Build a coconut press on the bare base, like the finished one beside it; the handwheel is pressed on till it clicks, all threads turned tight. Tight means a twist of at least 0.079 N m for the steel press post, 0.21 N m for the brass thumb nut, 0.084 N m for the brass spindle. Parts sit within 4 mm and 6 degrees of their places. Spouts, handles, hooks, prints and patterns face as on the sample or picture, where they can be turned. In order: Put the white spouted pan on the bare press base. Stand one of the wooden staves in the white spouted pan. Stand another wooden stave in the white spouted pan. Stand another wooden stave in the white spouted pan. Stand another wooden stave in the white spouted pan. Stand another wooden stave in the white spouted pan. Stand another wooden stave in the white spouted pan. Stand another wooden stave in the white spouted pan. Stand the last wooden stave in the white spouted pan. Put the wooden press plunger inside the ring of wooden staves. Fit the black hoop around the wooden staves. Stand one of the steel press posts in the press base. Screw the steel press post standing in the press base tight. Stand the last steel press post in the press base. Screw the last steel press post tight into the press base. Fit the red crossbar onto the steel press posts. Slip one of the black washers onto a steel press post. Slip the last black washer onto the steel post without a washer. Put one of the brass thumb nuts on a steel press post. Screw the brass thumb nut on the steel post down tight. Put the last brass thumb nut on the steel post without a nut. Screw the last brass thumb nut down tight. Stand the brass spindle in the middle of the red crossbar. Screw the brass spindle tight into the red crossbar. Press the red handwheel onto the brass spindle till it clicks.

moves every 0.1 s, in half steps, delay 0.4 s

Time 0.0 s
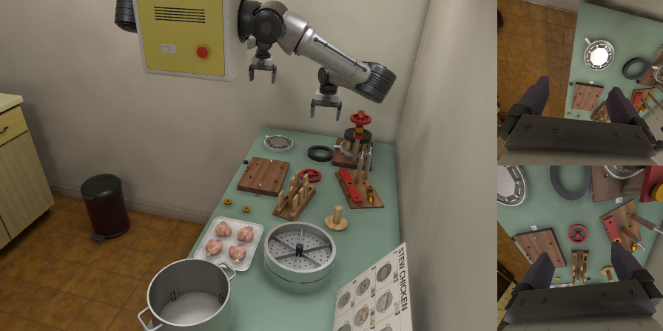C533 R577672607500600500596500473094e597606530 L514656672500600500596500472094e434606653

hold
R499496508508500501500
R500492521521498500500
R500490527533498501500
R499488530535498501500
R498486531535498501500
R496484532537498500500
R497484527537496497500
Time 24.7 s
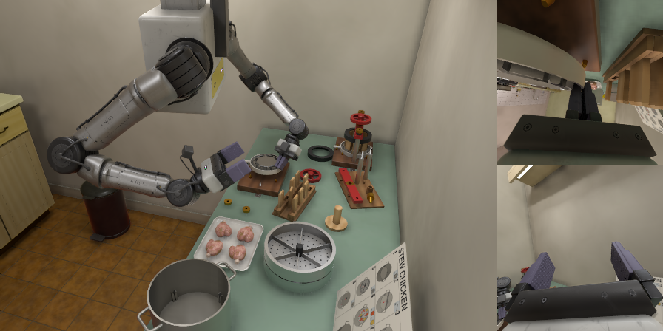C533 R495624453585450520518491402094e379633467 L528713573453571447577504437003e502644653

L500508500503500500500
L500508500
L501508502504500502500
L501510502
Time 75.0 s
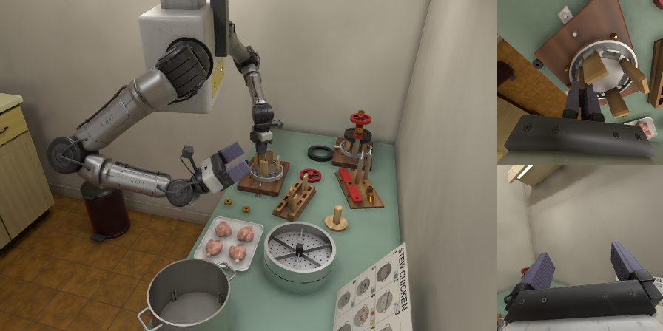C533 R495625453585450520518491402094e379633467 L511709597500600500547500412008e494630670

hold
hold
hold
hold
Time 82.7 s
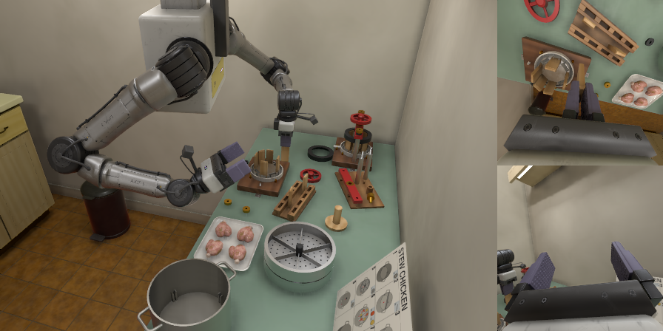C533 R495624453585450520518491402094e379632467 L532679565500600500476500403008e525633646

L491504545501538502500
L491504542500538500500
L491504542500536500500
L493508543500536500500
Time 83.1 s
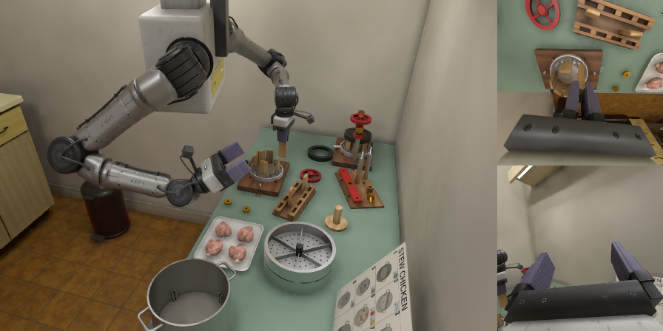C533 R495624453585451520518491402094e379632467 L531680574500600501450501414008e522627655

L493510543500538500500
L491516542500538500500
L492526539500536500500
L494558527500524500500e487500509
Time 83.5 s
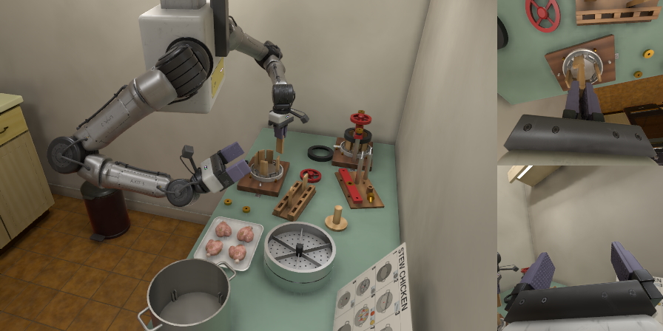C533 R495624453585450520518491402094e379632467 L529681583500600501427500431008e517621663

L498584513500512500500e495522491
L500578503e498528486
L498556501
L500528500
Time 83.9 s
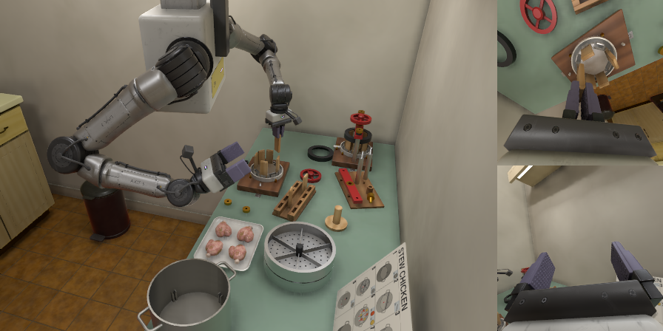C533 R495625453585450520518491402094e379633467 L527688591500600501413500451008e513618668

L500510500
hold
hold
hold
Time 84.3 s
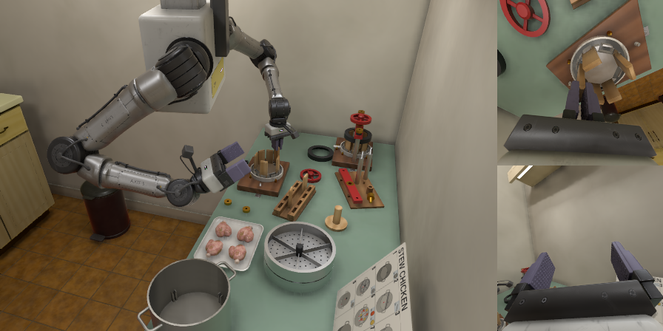C533 R495624453585450520518491402094e379633467 L527701592500600500412500453008e513623665

L500502500
L501506502
L501510502
L502510499
L500510497
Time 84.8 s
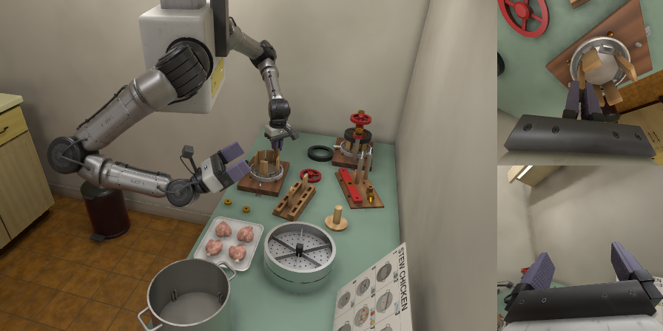C533 R495624453585450520518491402094e379633467 L527702592500600500412500453008e512623665

L500512500
L498512501
L500510500
L500510500
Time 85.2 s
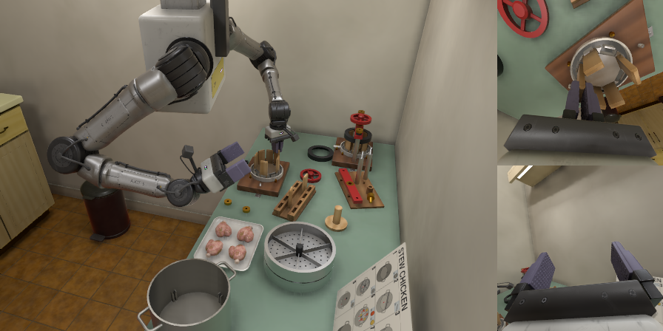C533 R495624453585450520518491402094e379633467 L527704592500600500412500453008e512624664

L500512500
L500512500
L500510500
L500508500
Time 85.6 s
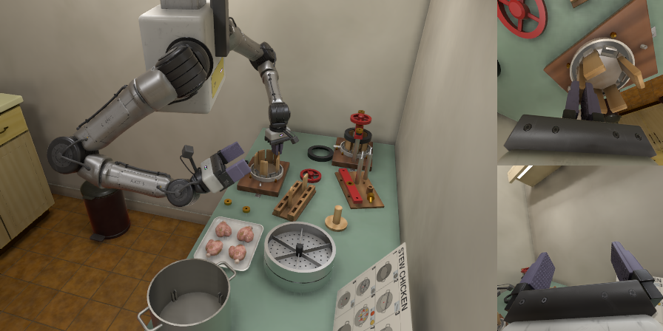C533 R495624453585450520518491402094e379633467 L527706592500600500412500453008e512625664

hold
hold
hold
hold
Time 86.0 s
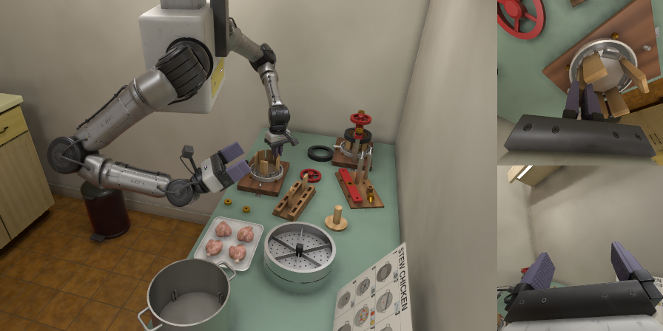C533 R495624453585450520518491402094e379633467 L527709592500600500412500453008e512626663

L500500500
hold
hold
hold
L500500500500500500510
L500500500500500500508
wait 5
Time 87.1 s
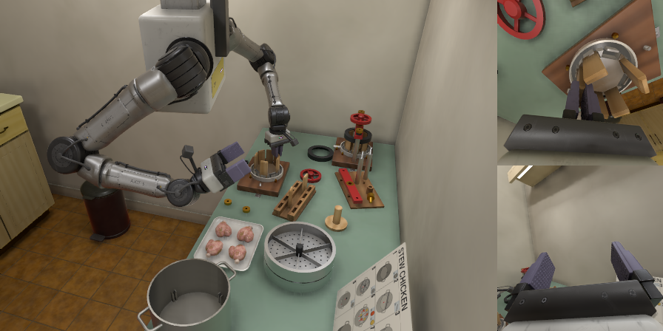C533 R495624453585450520518491402094e379633467 L527709592500600500412500453008e512626663

hold
hold
hold
hold
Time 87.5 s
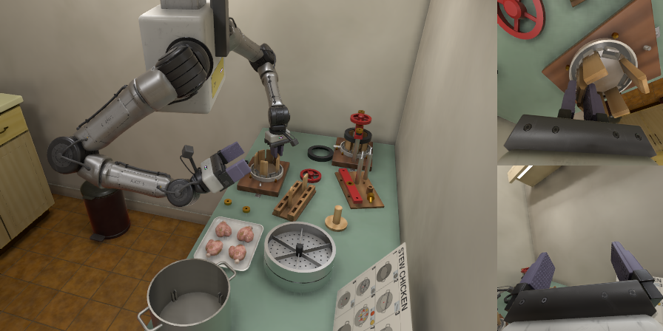C533 R495624453585450520518491402094e379633467 L527709592500600500412500453016e512626663

hold
hold
hold
hold
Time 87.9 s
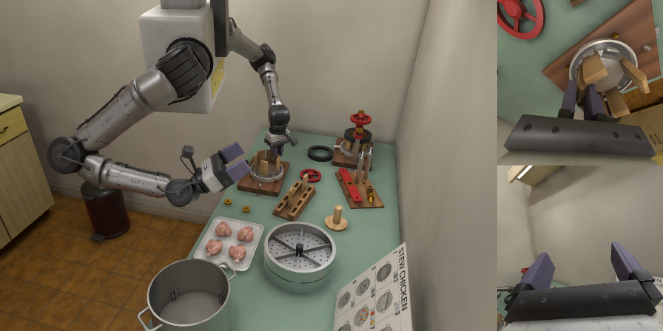C533 R495624453585450520518491402094e379633467 L527709592500600500412500453016e512626663

hold
hold
hold
hold
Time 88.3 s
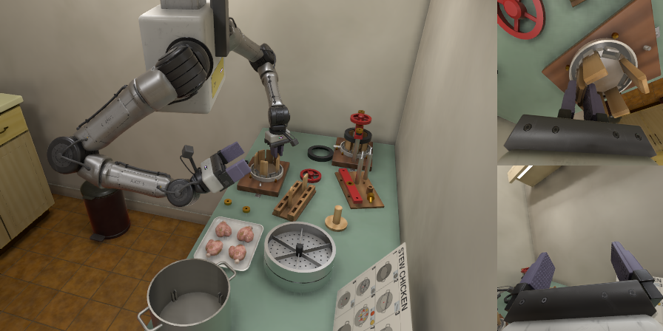C533 R495624453585450520518491402094e379633467 L527709592500600500412500453016e512626663

hold
hold
L502478499500502500511
L506458495500504500500
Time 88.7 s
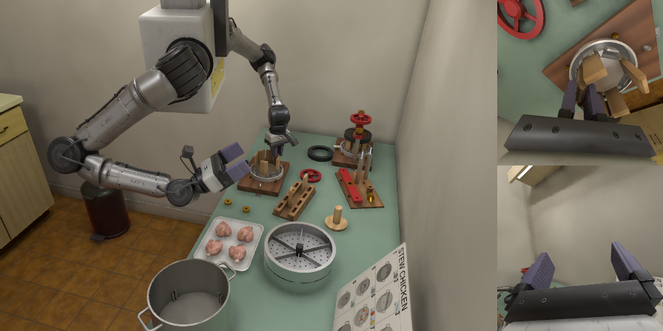C533 R495624453585450520518491402094e379633467 L527709592500600500412500453016e512626663

L517454483500516500500
L525462465500528500500
L531474457500534500500
L533484458500536500500
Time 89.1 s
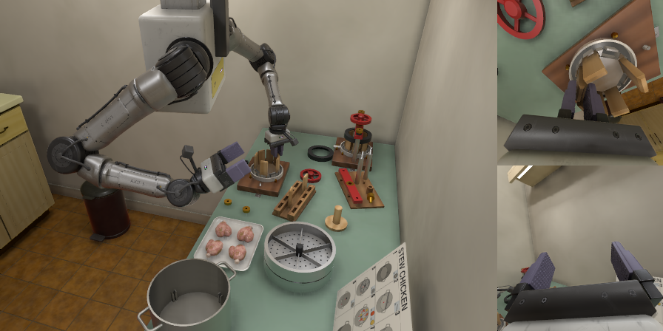C533 R495624453585450520518491402094e379633467 L528705592500600500411500454016e513624664

L531490460500536500500
L533496458500536500500
L534500460500536500500
L534500460500536500500
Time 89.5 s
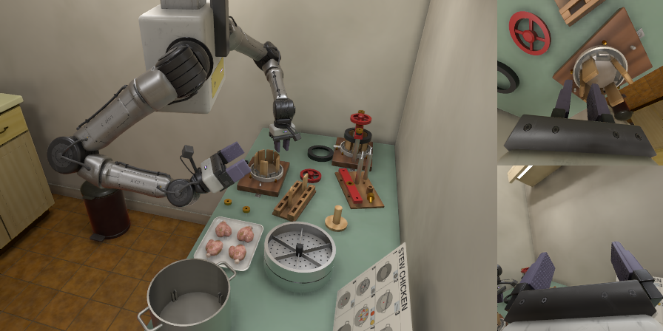C533 R495624453585450520518491402094e379633467 L533698584500600500404501474027e520624659

L533502458500536500500
L533506458500534500500
L533510458500534500500e536498456
L531514460500536500500
